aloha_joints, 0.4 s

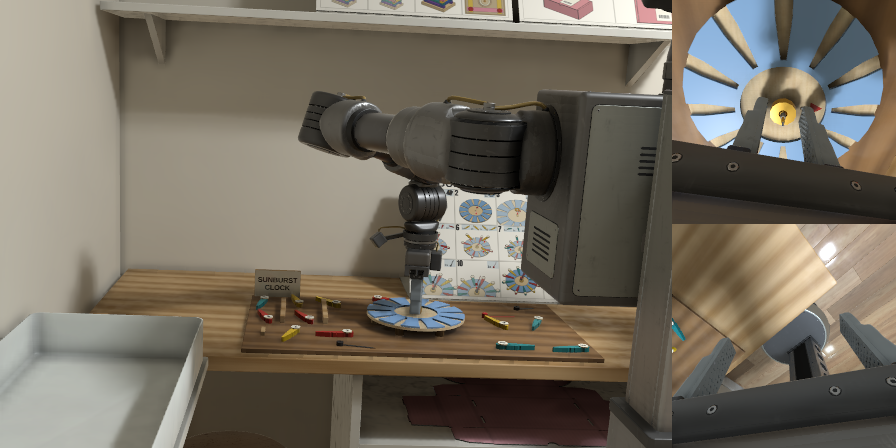R joints 133 43 -118 132 -71 25 -154, 403 -284 258, 0 0 -100, -50 -87 0, 110. L joints 93 35 -110 102 -71 -1 53, 514 260 48, 0 -1 -100, 98 -22 1, 34. Torso joints 715. Camera -963 526 488, 98 -6 -19, -6 -100 5
[1.623, 0.608, -1.915, 1.772, -1.247, -0.022, 0.931, 0.31, 2.321, 0.747, -2.062, 2.309, -1.246, 0.428, -2.691, 1.00, 0.715]

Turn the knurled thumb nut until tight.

[1.625, 0.601, -1.936, 1.774, -1.232, -0.033, 1.927, 0.31, 2.311, 0.748, -2.065, 2.313, -1.242, 0.415, -2.689, 1.00, 0.719]
